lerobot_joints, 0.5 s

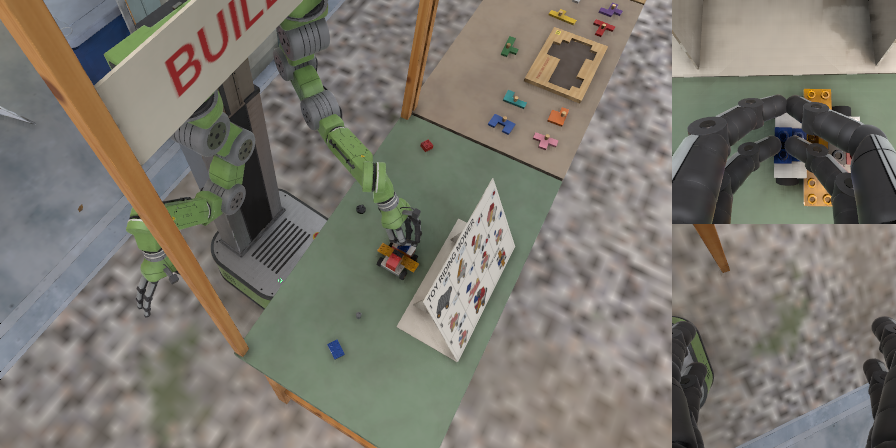R joints 83 -29 44 121 116 164 129, 158 -502 143, 20 -28 -94, -20 -95 24, 126, tips 18 -74 147, 18 74 147, -18 74 147, -18 -74 147. L joints -24 -27 82 49 10 -87 143, 577 44 100, 57 3 -82, 5 -100 0, 0, tips 18 8 146, 18 -5 146, -18 -9 147, -18 9 147. Torso joints 656. Base. Camera 801 -612 1387, -29 39 -87, 80 60 0
{"right_j1.pos": 83.4, "right_j2.pos": -28.7, "right_j3.pos": 43.9, "right_j4.pos": 121.5, "right_j5.pos": 116.2, "right_j6.pos": 164.4, "right_j7.pos": 129.0, "right_grip.pos": 100, "right_thumb_x.pos": 18.4, "right_thumb_y.pos": -73.8, "right_thumb_z.pos": 146.7, "right_index_x.pos": 18.4, "right_index_y.pos": 73.7, "right_index_z.pos": 146.7, "right_middle_x.pos": -18.4, "right_middle_y.pos": 73.7, "right_middle_z.pos": 146.7, "right_ring_x.pos": -18.4, "right_ring_y.pos": -73.7, "right_ring_z.pos": 146.7, "left_j1.pos": -24.3, "left_j2.pos": -26.7, "left_j3.pos": 82.2, "left_j4.pos": 48.7, "left_j5.pos": 9.5, "left_j6.pos": -86.7, "left_j7.pos": 142.6, "left_grip.pos": 0, "left_thumb_x.pos": 18.4, "left_thumb_y.pos": 7.8, "left_thumb_z.pos": 146.1, "left_index_x.pos": 18.4, "left_index_y.pos": -5.2, "left_index_z.pos": 146.2, "left_middle_x.pos": -18.4, "left_middle_y.pos": -9.5, "left_middle_z.pos": 146.9, "left_ring_x.pos": -18.4, "left_ring_y.pos": 8.8, "left_ring_z.pos": 147.3, "t1.pos": 656.2, "forward.pos": 0.0, "left.pos": 0.0, "turn_left.pos": 0.0}

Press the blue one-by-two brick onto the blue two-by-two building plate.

{"right_j1.pos": 83.4, "right_j2.pos": -28.7, "right_j3.pos": 44.0, "right_j4.pos": 121.4, "right_j5.pos": 116.2, "right_j6.pos": 164.4, "right_j7.pos": 129.0, "right_grip.pos": 100, "right_thumb_x.pos": 18.4, "right_thumb_y.pos": -73.8, "right_thumb_z.pos": 146.7, "right_index_x.pos": 18.4, "right_index_y.pos": 73.6, "right_index_z.pos": 146.7, "right_middle_x.pos": -18.4, "right_middle_y.pos": 73.6, "right_middle_z.pos": 146.7, "right_ring_x.pos": -18.4, "right_ring_y.pos": -73.6, "right_ring_z.pos": 146.7, "left_j1.pos": -24.2, "left_j2.pos": -26.6, "left_j3.pos": 82.7, "left_j4.pos": 48.6, "left_j5.pos": 9.9, "left_j6.pos": -87.4, "left_j7.pos": 142.6, "left_grip.pos": 24, "left_thumb_x.pos": 18.4, "left_thumb_y.pos": 23.6, "left_thumb_z.pos": 146.7, "left_index_x.pos": 18.4, "left_index_y.pos": -23.5, "left_index_z.pos": 147.0, "left_middle_x.pos": -18.4, "left_middle_y.pos": -23.9, "left_middle_z.pos": 146.8, "left_ring_x.pos": -18.4, "left_ring_y.pos": 23.4, "left_ring_z.pos": 147.0, "t1.pos": 656.1, "forward.pos": 0.0, "left.pos": 0.0, "turn_left.pos": 0.0}
